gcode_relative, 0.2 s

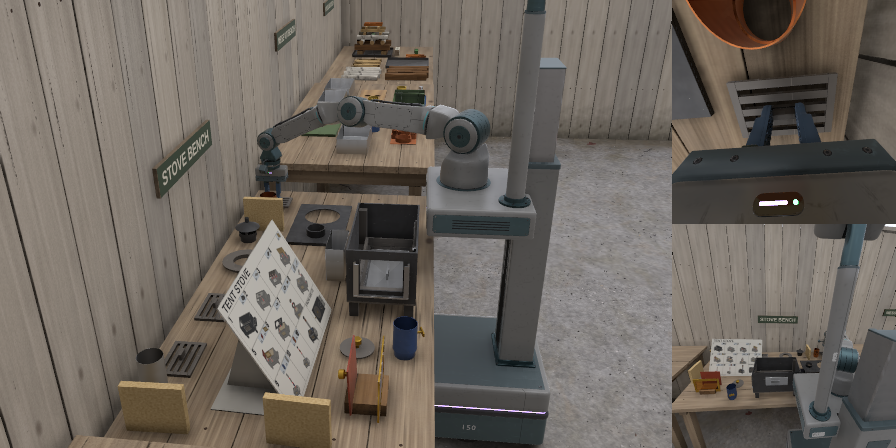R 726 -242 695, 0 -1 -100, 100 -1 0, 28. Base. Camera 206 1890 1625, 12 -89 -43, -99 -13 -2

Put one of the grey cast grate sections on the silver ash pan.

G91 G1 X-4.4 Y5.5 Z39.7 A0.0 B0.0 C0.0 S0.0
